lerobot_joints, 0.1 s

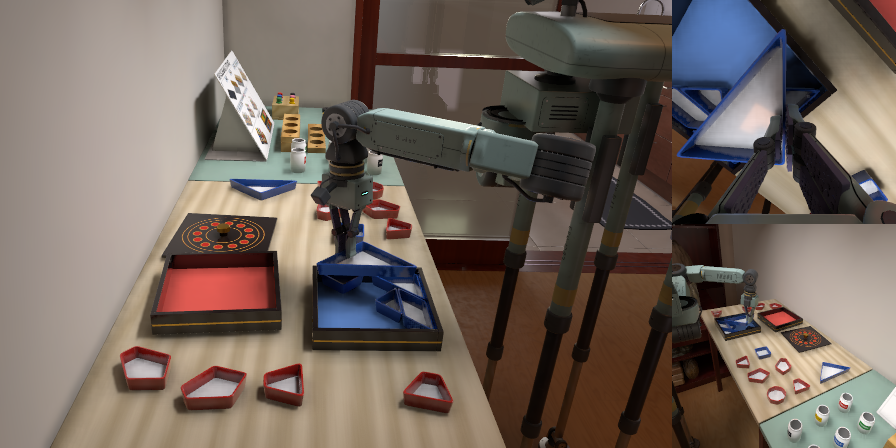R joints -87 107 79 121 71 95 -80, 574 173 94, -6 6 -100, 69 -72 -8, 2. Torso joints 578. Base. Camera 677 1177 621, -7 -90 -43, -100 6 4
{"j1.pos": -87.4, "j2.pos": 106.8, "j3.pos": 79.3, "j4.pos": 121.5, "j5.pos": 71.0, "j6.pos": 94.7, "j7.pos": -79.6, "grip.pos": 2, "t1.pos": 577.7, "forward.pos": 0.0, "left.pos": 0.0, "turn_left.pos": 0.0}

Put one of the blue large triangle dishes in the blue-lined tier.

{"j1.pos": -92.7, "j2.pos": 105.6, "j3.pos": 80.2, "j4.pos": 117.4, "j5.pos": 73.6, "j6.pos": 96.0, "j7.pos": -70.2, "grip.pos": 0, "t1.pos": 577.8, "forward.pos": 0.0, "left.pos": 0.1, "turn_left.pos": 0.0}
